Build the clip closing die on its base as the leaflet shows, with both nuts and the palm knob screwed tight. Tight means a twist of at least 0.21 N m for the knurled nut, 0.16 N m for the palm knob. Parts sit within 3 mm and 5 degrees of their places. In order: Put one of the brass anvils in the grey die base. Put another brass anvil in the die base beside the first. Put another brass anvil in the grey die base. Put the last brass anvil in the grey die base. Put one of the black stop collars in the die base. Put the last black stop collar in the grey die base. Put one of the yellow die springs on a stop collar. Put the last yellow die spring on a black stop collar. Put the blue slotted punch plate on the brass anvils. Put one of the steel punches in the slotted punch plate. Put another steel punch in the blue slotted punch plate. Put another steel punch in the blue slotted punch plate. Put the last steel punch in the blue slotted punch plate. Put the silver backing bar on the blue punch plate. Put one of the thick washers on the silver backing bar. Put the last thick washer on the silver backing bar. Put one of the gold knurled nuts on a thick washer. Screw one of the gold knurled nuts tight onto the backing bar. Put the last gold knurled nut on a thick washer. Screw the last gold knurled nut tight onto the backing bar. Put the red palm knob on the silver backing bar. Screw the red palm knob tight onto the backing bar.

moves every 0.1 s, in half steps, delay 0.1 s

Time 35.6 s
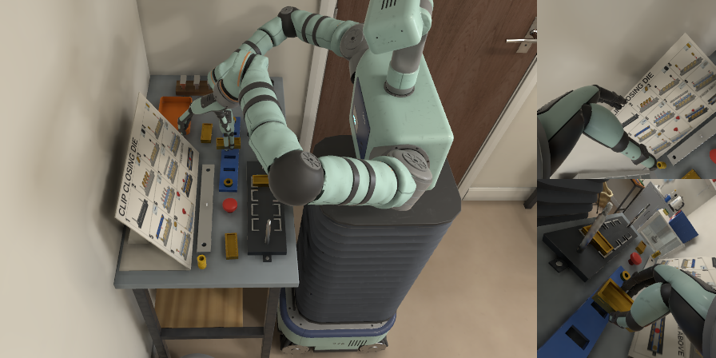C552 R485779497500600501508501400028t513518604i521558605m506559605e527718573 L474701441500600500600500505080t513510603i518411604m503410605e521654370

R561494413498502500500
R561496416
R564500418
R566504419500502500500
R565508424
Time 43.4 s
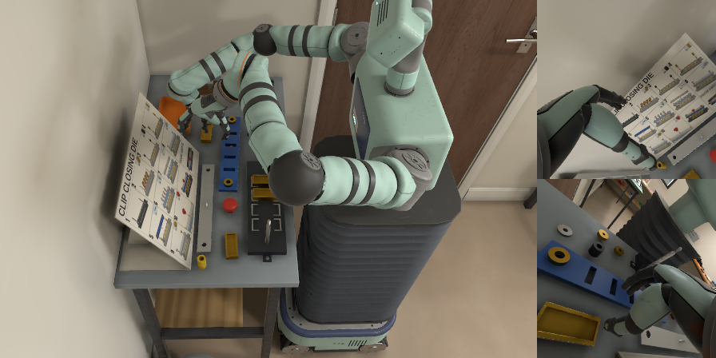C552 R468785519501600499596499472050t513508604i520571605m505571605e508718548 L474701441500600500600500505080t513510603i518411604m503410605e521654370

R467508543502464502500
R477506531502464502500
R486504521505466503500
R494502511505478503500
hold
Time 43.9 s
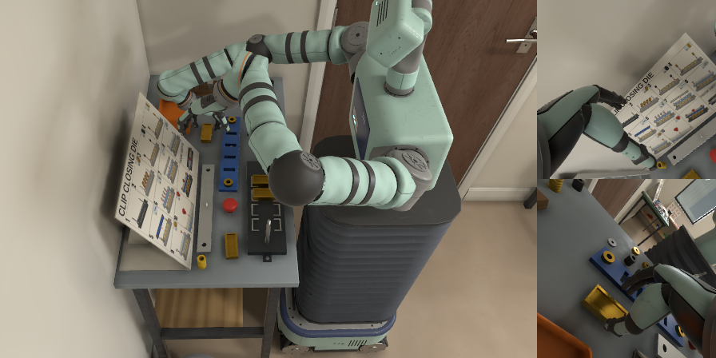C552 R462787527500600500600500501050t513508604i520571605m505571605e505719539 L474701441500600500600500505080t513510603i518411604m503410605e521654370

hold
hold
R504514499
R506530499
R506532499
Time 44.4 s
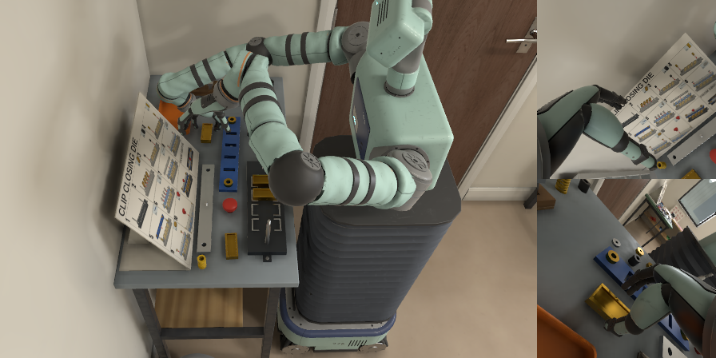C552 R462791527500600500600500501050t513508604i520571605m505571605e505722537 L474701441500600500600500505080t513510603i518411604m503410605e521654370

R504526499
R504514499
hold
hold
hold
hold
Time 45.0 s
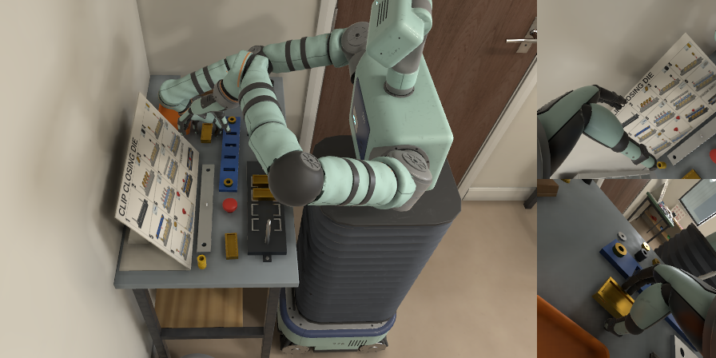C552 R462795527500600501600500501050t513508604i520571605m505571605e505724533 L474701441500600500600500505080t513510603i518411604m503410605e521654370

hold
R506494499
hold
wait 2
Rt499506500i500495500m500495500
hold
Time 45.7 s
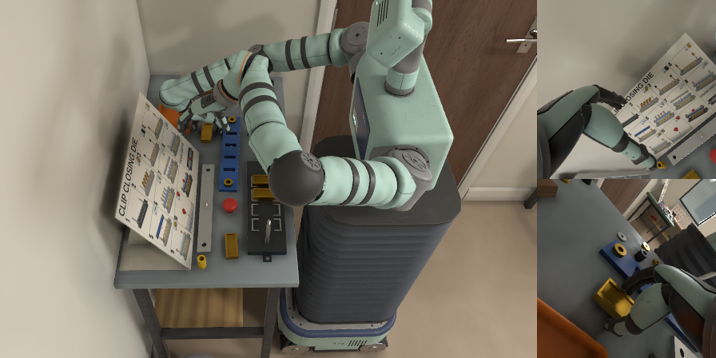C552 R462795527500600501600500501050t513508604i520571605m505570605e505724534 L474701441500600500600500505080t513510603i518411604m503410605e521654370

Ri500495500m500495500
Rt500505500i500495500m500495500
Ri500495500m500495500
Rt500504500i500495500m500495500
Rt500503500i500495500m500495500
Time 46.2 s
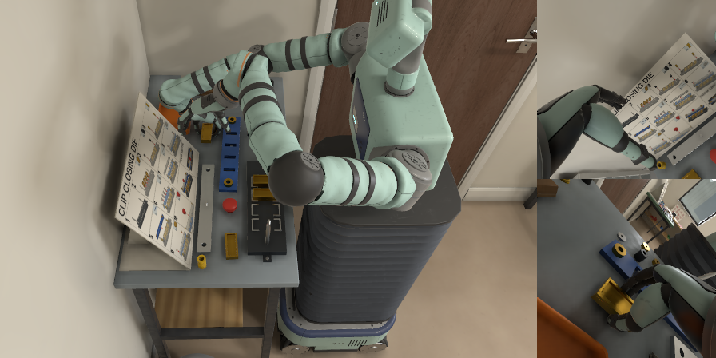C552 R462795527500600501600500501034t513515604i520562605m505562605e505724534 L474701441500600500600500505080t513510603i518411604m503410605e521654370

Rt500499500i500495500m500495500
Rt500504500i500498500m500498499
Rt501516497i500494498m500493497
Rt503528492i499489497m499489496
Rt503530490i499487496m499488495
Rt503530490i498486496m499486495
